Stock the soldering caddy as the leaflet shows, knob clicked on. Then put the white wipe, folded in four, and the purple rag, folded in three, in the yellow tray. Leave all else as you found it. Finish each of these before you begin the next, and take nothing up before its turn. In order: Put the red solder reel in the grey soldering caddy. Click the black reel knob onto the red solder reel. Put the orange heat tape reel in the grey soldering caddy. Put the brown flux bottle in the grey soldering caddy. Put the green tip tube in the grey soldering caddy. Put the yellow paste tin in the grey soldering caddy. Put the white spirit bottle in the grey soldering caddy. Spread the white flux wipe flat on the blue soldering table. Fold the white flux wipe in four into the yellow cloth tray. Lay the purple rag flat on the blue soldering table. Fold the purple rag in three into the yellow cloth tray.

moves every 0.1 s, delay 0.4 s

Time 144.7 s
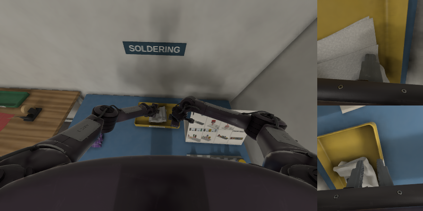C557 R525675330498598522476521405024e593589284 L493705372517583553526444579000e443593296 E500557

L489500499
L489500499e498498502
L491499499e499498502
L494500499e501500500
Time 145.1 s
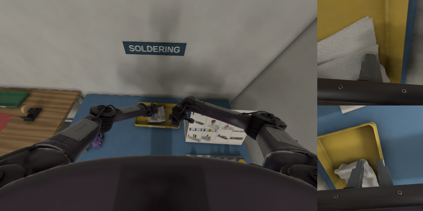C557 R525675330498598522476521405024e593589284 L490705372517583553526444579000e440593296 E500557

Le503501499
hold
hold
R493504512503497500476 L499496498
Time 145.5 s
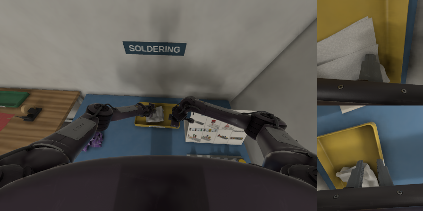C557 R525675330498598522476521405024e593589284 L486705372517583553526444579000e438592297 E500557

R486509526507493500500 L499492498
R482511532510491500500e486498511 L499491500500500499500
R481511534512491500500 L499492500500499497500
R480511534512490501500 L499494499499499495500
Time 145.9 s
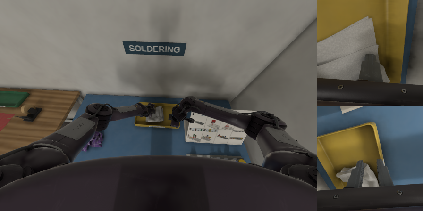C557 R525675331498597523477521405024e593589284 L486705372517583553526444579000e437591297 E500557

R480511534511490501500 L500496498498499494500
R480511534511491502500 L499497498497499493500
R480511534511491503500 L499498498497499492500
R481511533511491503500 L500498498497498491500
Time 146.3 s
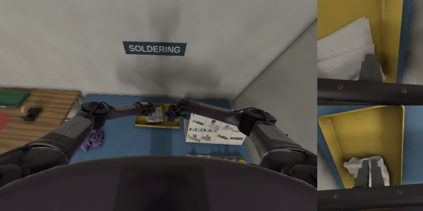C557 R517681345494593536489535407000e588589288 L486702372519583553524444579000e434590298 E500557

R482513530510492503500 L499498498497498491500
R488517519507494502500 L500497499498499493500
R494521507 L500497499498499495500
R498519501 L500500498499500497500
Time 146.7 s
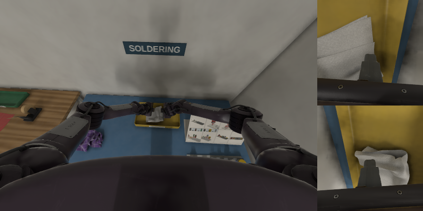C557 R509687360486586548501549413000e580590292 L486701372527583549516445582000e431589298 E500557

R499515499501500500500 L500503498500500498500
R500511498 L500504498
R500510498 L500503499
R501510499 L500502499
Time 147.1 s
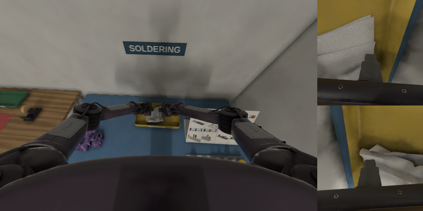C557 R505695368481582554506555417000e571593292 L486701372534581547509447584000e428590296 E500557

R500510499 L501503499
R500510499 L500503499
R500509499 L500503498
R500505498
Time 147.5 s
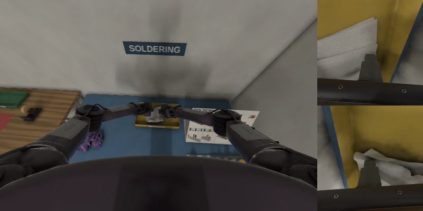C557 R504701368481582554505556417000e566596291 L486703372535581547508447584000e429592296 E500557

hold
hold
hold
hold
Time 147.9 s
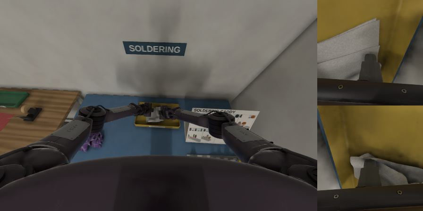C557 R504705368481582554505556418000e561598290 L486704372535581547508447584000e432593295 E500557

hold
L497499499
L494499499
L492499499
L493499499
L493499500
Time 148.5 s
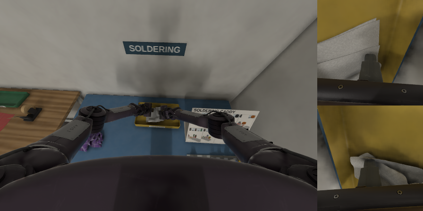C557 R504705368481581555505556418000e561598290 L486704372535581547508447584000e432593295 E500557

L493499500
L493499499
L494499499
L493498499
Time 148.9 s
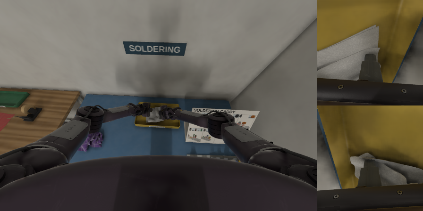C557 R504705368481581555505556418000e561598290 L483704372535581547508447584000e430593295 E500557

L494498499
L497499499
hold
hold
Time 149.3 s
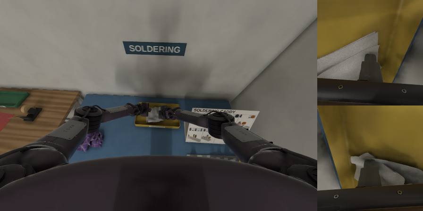C557 R504705368481581555505556418000e561598290 L480704372535581547508447584000e428593295 E500557

hold
hold
hold
hold
L501499499
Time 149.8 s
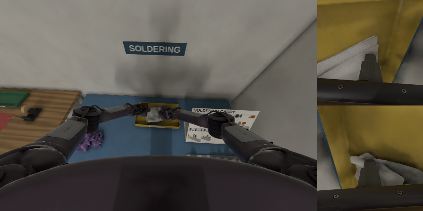C557 R504705368481582555505556418000e561598290 L478704372535581547508447584000e427592295 E500557

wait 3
R501492496e505494505
R501484494
R501479495
R501479493499500500540 L500497498
R503478486496502499540 L499490497
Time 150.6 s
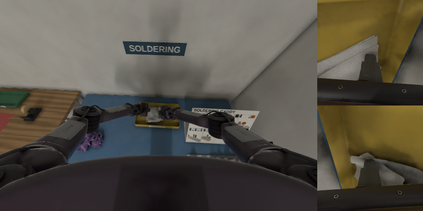C557 R504705368481582555505556418000e561598290 L479704373535581547508447584000e427592295 E500557

R505475478492503497540 L498483495
R507473468488504495540 L498480493500500501500e484485506
R509471463486505495540 L497479490499500502540
R510474466487506496536 L496477481496499504540
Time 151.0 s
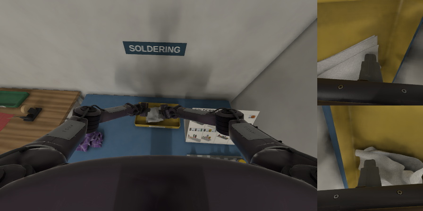C557 R505697365481582554506556417000e569594292 L479704372535581547509447584000e426592295 E500557

R509479472489505496500 L494475471492497507540
R505488483 L493472464490496509540
R502496493497501499500 L492472461490496510528
L493475464490497509500e491482504
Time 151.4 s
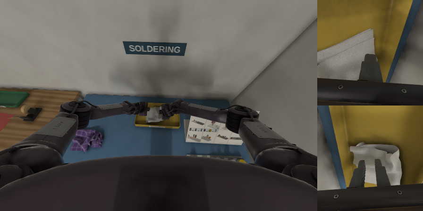C557 R508686353489590541503542409025e579590292 L478696370534582547509448585000e418586296 E500557

L494480470491497507500e497486505
L496489483495498505500
L499497494498499502500
L501499498
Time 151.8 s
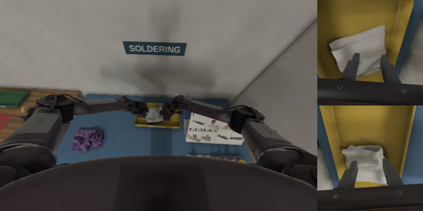C557 R510680346493594532500532405046e581590291 L475685355521590537510460591046e407576297 E500557

hold
hold
hold
hold
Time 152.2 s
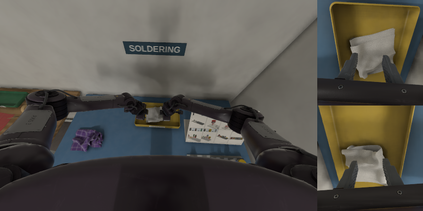C557 R510680346494595532500532405046e580590291 L473679348513594531510468594046e406572298 E500557

R501499498
hold
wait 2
R501495499
R501491499
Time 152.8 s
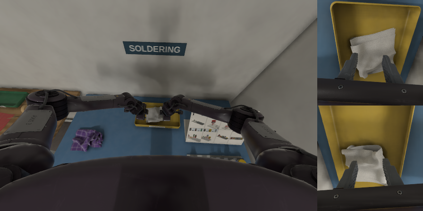C557 R510680346494595532500532405046e580590291 L473679347513594530510468594046e406572298 E500557

R500493500
R500497499
hold
hold
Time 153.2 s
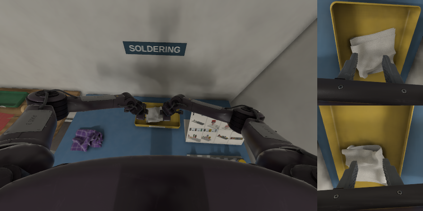C557 R510679345494595532500532405046e581590291 L473679347513594530510468594046e406572298 E500557

hold
B500504501
B499511503
B498519504
B497527506
B496534508
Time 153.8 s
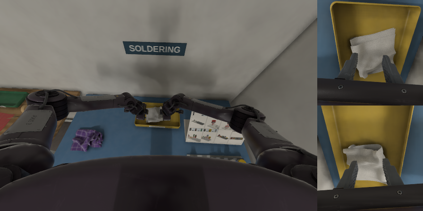C557 R510678346494595532500532405046e581590291 L473679347513594530510468594046e406572298 E500557

B495541510
B494546511
B493551511
B493555512
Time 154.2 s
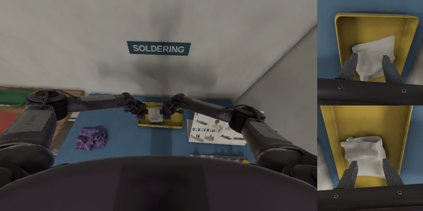C557 R509678345493595532500532405046e579590291 L472679347513594530510469594046e404572298 E500557

B493558513
B493560514
B492561514
B492561514
